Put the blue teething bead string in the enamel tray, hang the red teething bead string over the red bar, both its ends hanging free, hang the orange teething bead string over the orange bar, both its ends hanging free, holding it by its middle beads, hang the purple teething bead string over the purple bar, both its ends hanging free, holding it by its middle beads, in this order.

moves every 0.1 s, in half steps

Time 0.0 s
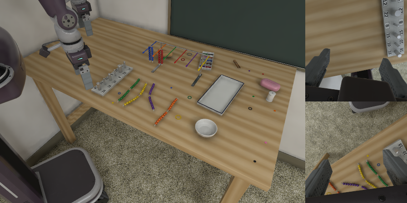C544 R433618402500600500446500584094e412496386 L416612490500600499554500416094e378501469

R498498499 L498498499
B504499502
B513498507
B526496513
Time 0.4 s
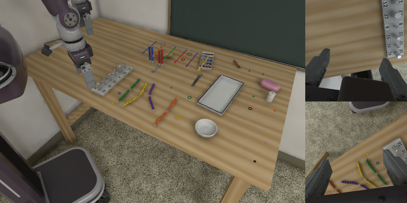C544 R435617404501600500445500583094e414496387 L417612492500600500555500417094e380501470

B538494518
B547493522
B553492526
B556492527
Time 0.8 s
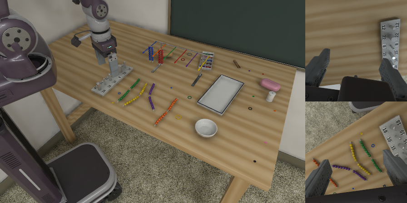C544 R456618421500600500439500579094e433496400 L431612507500600499561500421094e393501481

B556492527
B552492526
B544493522
B534495517
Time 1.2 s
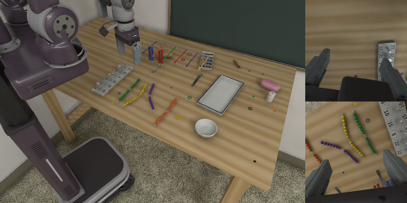C544 R474618438500600500433500574094e453496416 L443613522499600499567500426094e407501494

B522497511
B510499505
hold
hold
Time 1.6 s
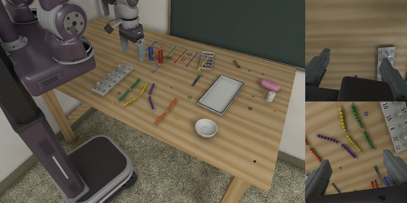C544 R475618441500600500432500573094e458496421 L444612524500600499568500427094e410501497

hold
hold
R508500514500486500496
R510500525500472500491
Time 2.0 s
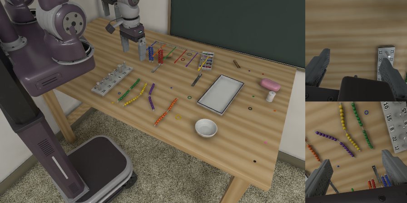C544 R477618443500600500427500568085e458497422 L444612525500600499568500427094e411501498

R513498529500466500500
R513498532500464500495
R513498532500464500500
R515498533501464498496
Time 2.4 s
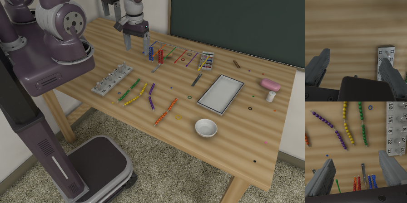C544 R480618451500600500411500546076e460498426 L444612525500600499568500427094e411501497

R517498534503462499500
R515500533502462501495
R513500532500464500500
R514498534501464498495
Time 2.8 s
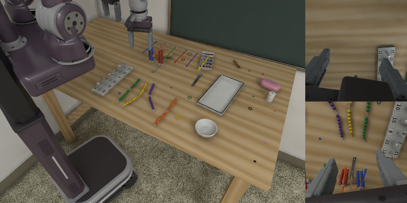C544 R484618458500600500402500518066e462501430 L444612525500600499568500427094e411501497

R514498534500464500500
R513500532500464500496
R515498533501464498500
R515498533500464500495
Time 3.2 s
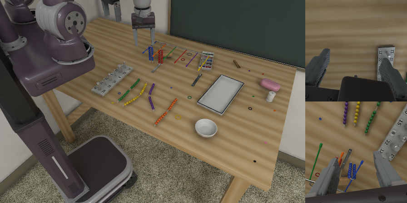C544 R487618466500600499401500490057e463503434 L444612525500600499568500427094e411501497

R513500532502464501500
R513500532502464501495
R515498533501462498500
R517498534501462498495
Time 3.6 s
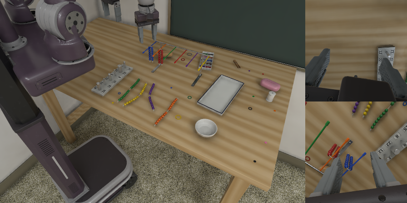C544 R491618474500600500408500461047e465506438 L444612525500600499568500427094e411501497

R515502533500464500500
R513504532502464501496
R514504530503464499500
R514508530501464498495
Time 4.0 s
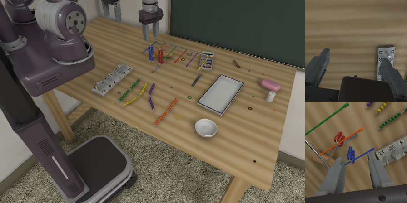C544 R494619480500600500420499440043e467510442 L444612525500600499568500427094e411501497

R513512532500464500500
R513514529502464501496
R511518523503466499500
R509518520501470498500
